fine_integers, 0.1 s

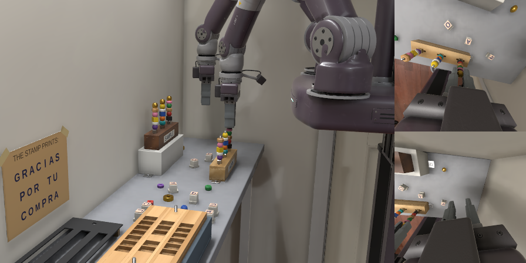R 430 -339 162, 0 0 -100, 21 -98 0, 26. L 324 -151 131, -1 -1 -100, 0 -100 1, 15. Base. Camera 183 1201 424, 17 -96 -23, -98 -18 2
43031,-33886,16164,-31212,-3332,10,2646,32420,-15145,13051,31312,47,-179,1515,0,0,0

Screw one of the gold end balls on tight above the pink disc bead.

43048,-33918,16144,-31211,-3331,13,2646,32415,-15049,13010,30327,-7786,-161,1010,-7,4,0
